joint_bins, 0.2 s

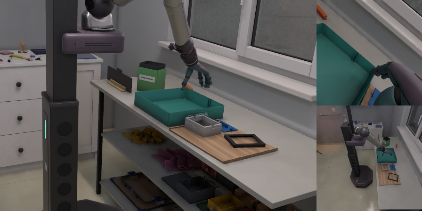R joints 64 67 42 114 15 -10 -78, 481 -102 173, -1 8 -100, 97 24 1, 96, tips 15 -19 119, 21 109 123, 4 113 122, -13 113 118, -28 110 99. Torso joints 881. Base. Camera -488 -1629 660, 44 84 -31, 90 -44 7

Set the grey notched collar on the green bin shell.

141 143 123 110 116 139 124 255 128 128 128 128 128 128 128 128 128 128 128 128 128 128 128 128 128 128 128
